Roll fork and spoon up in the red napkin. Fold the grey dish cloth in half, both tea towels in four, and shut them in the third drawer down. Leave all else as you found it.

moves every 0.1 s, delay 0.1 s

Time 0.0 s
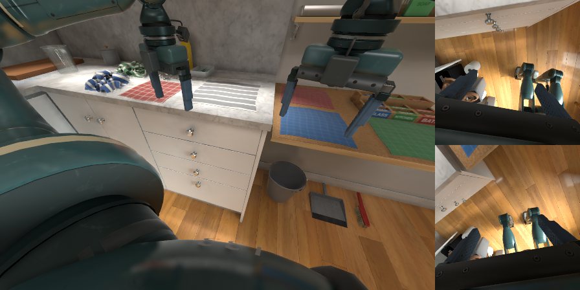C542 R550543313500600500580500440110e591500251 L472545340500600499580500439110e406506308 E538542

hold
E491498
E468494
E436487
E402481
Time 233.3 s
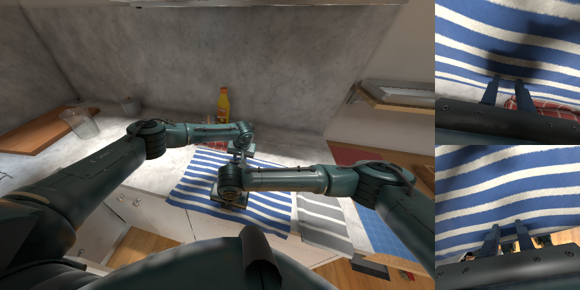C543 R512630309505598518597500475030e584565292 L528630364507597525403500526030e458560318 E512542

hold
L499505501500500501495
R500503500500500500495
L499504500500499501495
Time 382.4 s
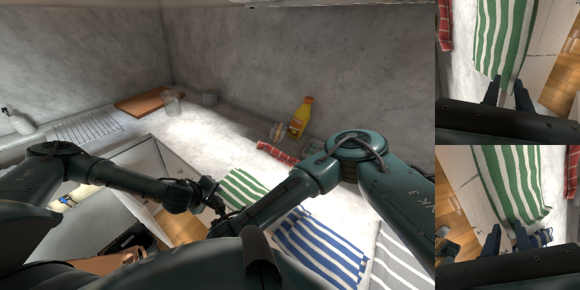C543 R529625294541579546553438558026e569552299 L502624318543576548449564443026e406566303 E512542

R499473492491505512500e524471498 L484475491495497501500
R504468493494507512500e528468496 L484474494495495500500
R507471495496507510500 L486478498496496500500
R508477497497505507500 L491483500498497499500
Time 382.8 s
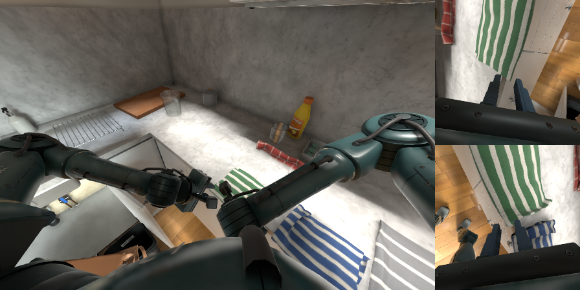C543 R529613291530589534566455560026e579542298 L495613314540580544451559436026e400559301 E512542

R506487499498503503500 L495491501
hold
hold
R500500501
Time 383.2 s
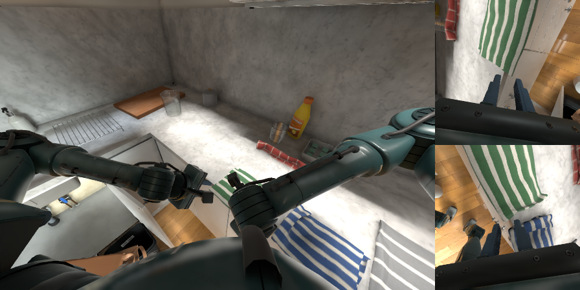C543 R531609291527591530571460558026e586538296 L493610314539580544453559435026e397556300 E512542

hold
B494501496
L500500500 B485502489
B474504481
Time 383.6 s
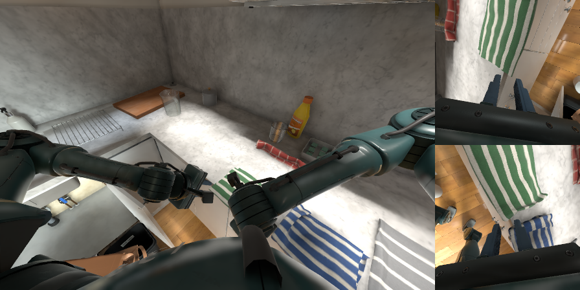C543 R531609291527591530570460559026e585538296 L493610314539581544453559435026e397555299 E512542

L500498498500500500500 B463505474
B453507467
B446509461
B440510456
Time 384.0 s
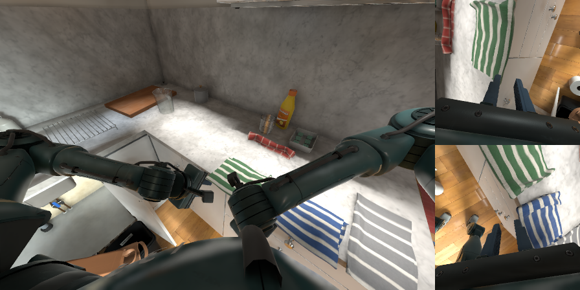C543 R531609291527591530570460558026e585538299 L493610314539581544453559434026e397555301 E512542

B436511454
B433511452
B433512451
B434512452
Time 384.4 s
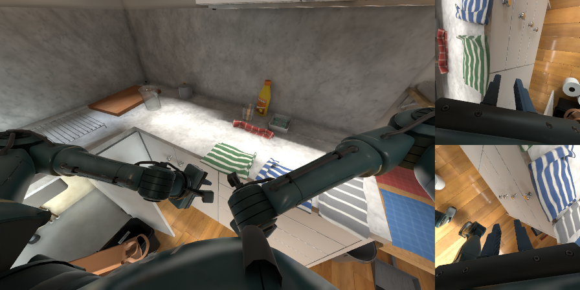C543 R531609291527591530570460558026e585538301 L493610315539581544453559435026e397555301 E512542

B436511454
B441510457
B448508462
L500501501 B456507468
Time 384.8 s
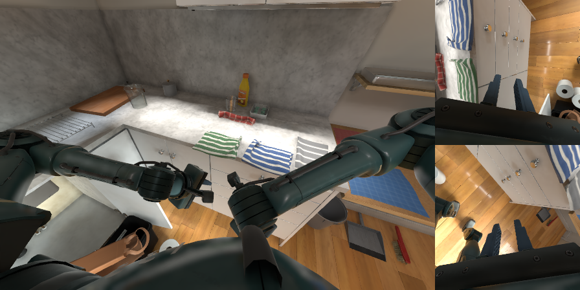C542 R531609291527591531570460558026e585538300 L493610315539581544453559435026e397556302 E512542

B465505475
B476504483
B487502490
hold
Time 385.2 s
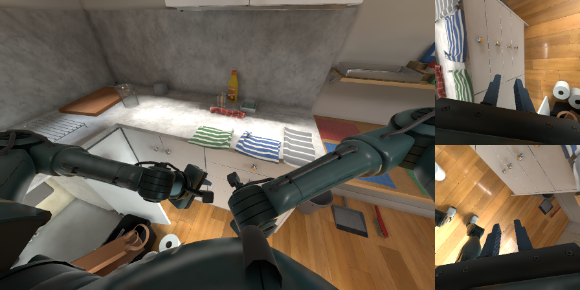C542 R531608291527591531570459558026e586538297 L493610315539581544453559435026e397556301 E512542

hold
hold
hold
hold
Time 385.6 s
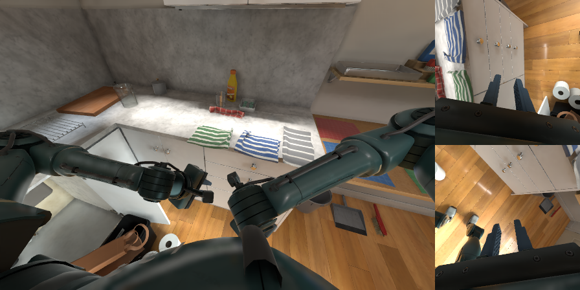C543 R531609291527591530570460558026e586538296 L493610314539581544453559435026e397556300 E512542

hold
hold
R500501500 L500501500
R500503500e500503500 L500503500e500503500
R500508500e500508500 L500508500e500508500
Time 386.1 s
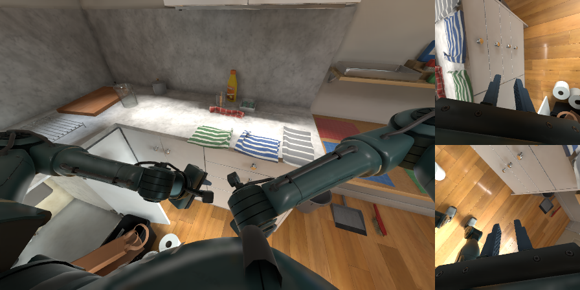C543 R531609291527591530570460558026e586538296 L493610314539581544453559435026e397555300 E512542

R500512500e500512500 L500512500e500513500
R500516500e500516500 L500516500e500516500
R500519500e500519500 L500519500e500519500
R500523500e500523500 L500523500e500522500
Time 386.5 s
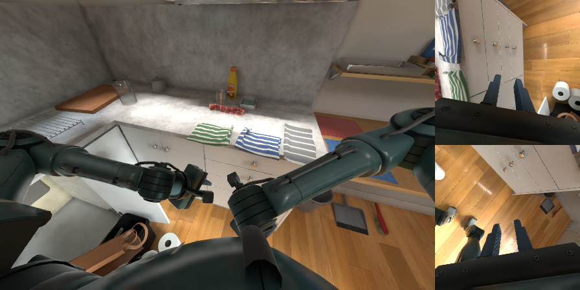C543 R531609291527591530570460558026e586537296 L493610314539581544453559435026e397555300 E512542

R500527500e499526500 L500527500e500525500
R500527500e499526500 L500528500e500526500
R500525500e500524500 L500525500e500524500
R500522500e500522500 L500522500e500522500
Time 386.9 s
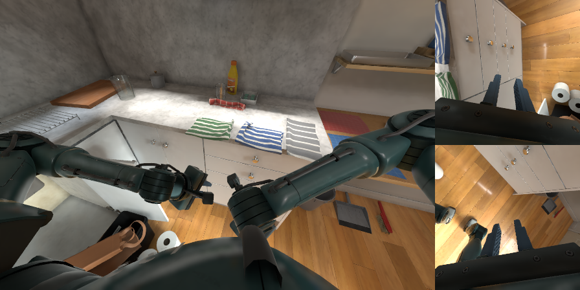C543 R531610291527591530570460558026e585538296 L493612314539581544453559434026e397555300 E512542

R500522500e500522500 L500521500e500522500
R500521500e500522500 L500521500e500522500
R500522500e500522500 L500522500e500522500
R500523500e500522500 L500523500e500523500
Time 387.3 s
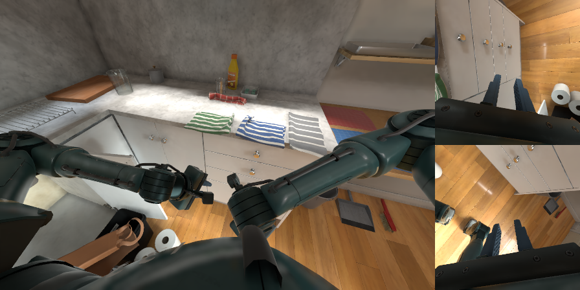C543 R531610291527591530570460558026e585538296 L493611314539581544453559435026e397555300 E512542

R500523500e500523500 L500523500e500523500
R500523500e500523500 L500523500e500523500
R500523499e500523500 L500523500e500523500
R500523500e500523500 L500523500e500523500
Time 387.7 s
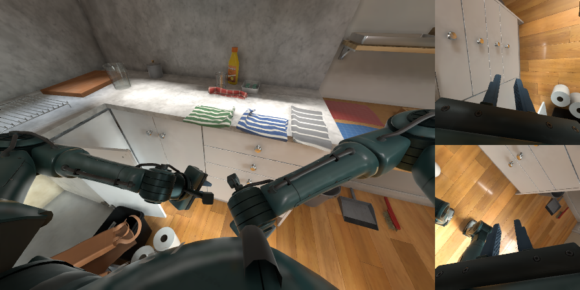C543 R531610291527591530570460558026e585539296 L493612314539581544453559435026e397556300 E512542

R500522500e500523500 L500523500e500523500
R500522500e500523500 L500522500e500522500
R500521500e500521500 L500520500e500521500
R500521500e500521500 L500521500e500521500
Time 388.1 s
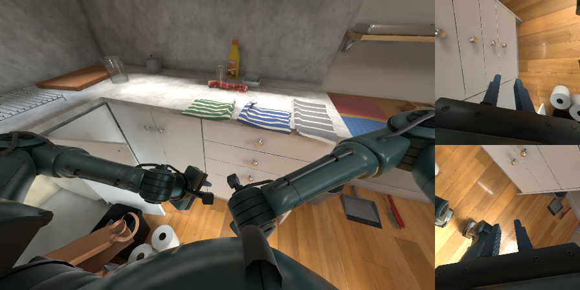C543 R531610291527591530570460558026e585539296 L493612314539581544453559434026e397556300 E512542

R500521500e500521500 L500521500e500521500
R500521500e500521500 L500521500e500521500
R500520500e500520500 L500520500e500520500
R500520500e500520500 L500520500e500520500
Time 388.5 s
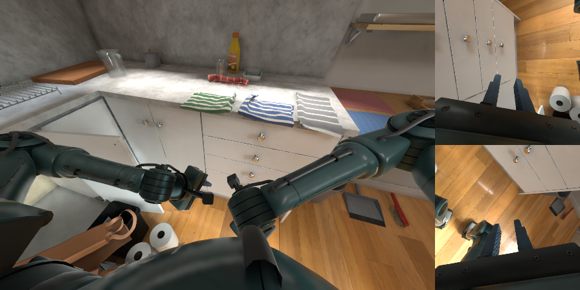C543 R531610291527591530570460558026e585538296 L493612314539581544453559434026e397555300 E512542

R500521500e500521500 L500521500e500521500
R500521500e500521500 L500521500e500521500
R500520500e500520500 L500520500e500520500
R500519500e500519500 L500519500e500519500
